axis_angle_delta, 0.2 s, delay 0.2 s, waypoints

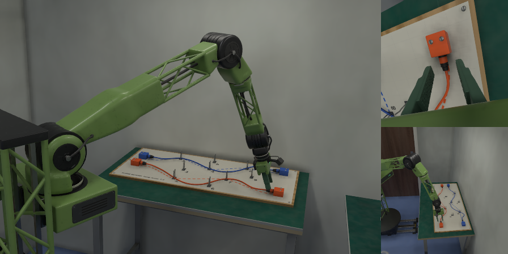R 1017 -154 55, 27 -18 -95, -89 -42 -18, 43. Base. Camera -554 -1064 859, 71 64 -29, 67 -74 4

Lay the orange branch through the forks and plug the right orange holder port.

position: -2.7 -0.4 4.1; rotation: 0.57 -0.67 0.48 0.7; gripper: 6.4
base: 0.0 0.0 -0.1
